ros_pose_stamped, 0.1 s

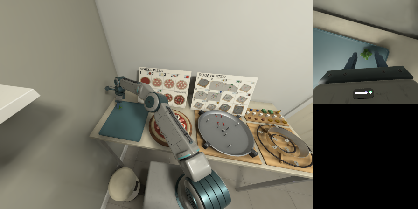R 553 558 47, -11 31 -95, 95 31 -1, 53. Base. Head 8 46. Camera 3 161 673, 68 9 -72, 13 -99 0
pose: {position: {x: 0.5534, y: 0.5578, z: 0.0466}, orientation: {x: -0.580, y: -0.798, z: -0.094, w: 0.137}}
gripper: {position: 0.0526}
base: {forward: 0.0000, left: 0.0000, turn_left: 0.000}
head: {pan: 0.133, tilt: 0.810}

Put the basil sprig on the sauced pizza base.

pose: {position: {x: 0.5536, y: 0.5581, z: 0.0244}, orientation: {x: -0.569, y: -0.805, z: -0.092, w: 0.138}}
